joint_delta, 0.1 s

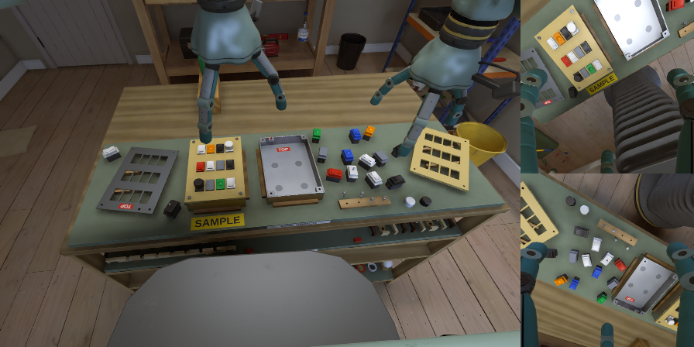R joints 102 57 -82 107 -127 133 93, 448 -312 265, 0 0 -100, 0 100 0, 142, tips 0 -82 147, 71 41 147, -71 41 147. L joints 112 15 -88 94 -108 119 -50, 450 22 315, 0 0 -100, 0 -100 0, 142, tips 0 82 147, 71 -41 147, -71 -41 147. Torso joints 325. Base. Head -4 52. Camera 98 0 577, 61 -4 -79, -7 -100 0

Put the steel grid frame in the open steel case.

R497502498490500495491500 L499491496488499501495500 B515468506
